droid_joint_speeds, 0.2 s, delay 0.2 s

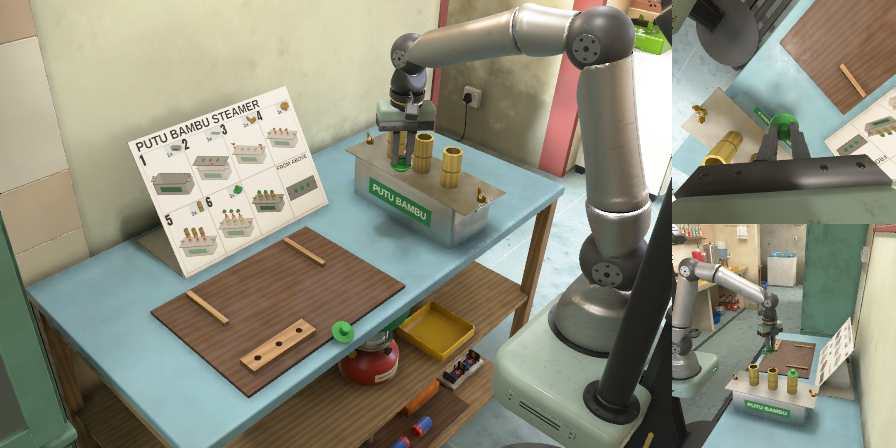R joints -12 12 -9 102 2 66 42, 498 35 223, 0 1 -100, 64 77 1, 16. Torso joints 422. Camera -256 1012 896, 57 -59 -57, -71 -70 2

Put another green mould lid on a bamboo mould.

[0.36, 0.28, -0.21, -0.41, 0.13, 0.16, -0.13, 1.00, 0.000]
